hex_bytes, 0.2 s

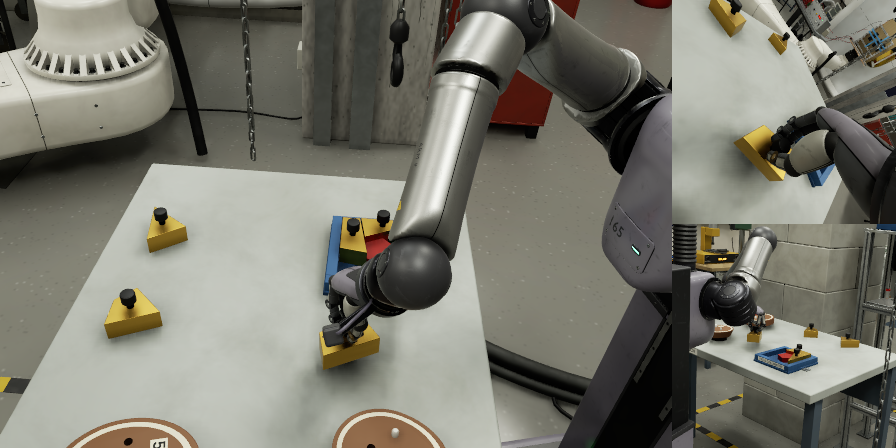R 35 570 496, 0 100 0, -43 0 90, 9, tips 12 27 104, 20 50 105, 4 49 105, -8 32 49. Base. Camera 637, 2 63 78, 100 -4 0

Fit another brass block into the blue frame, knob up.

7B98507668027FC4FCFFF800800800800800800800800800800800800800800800
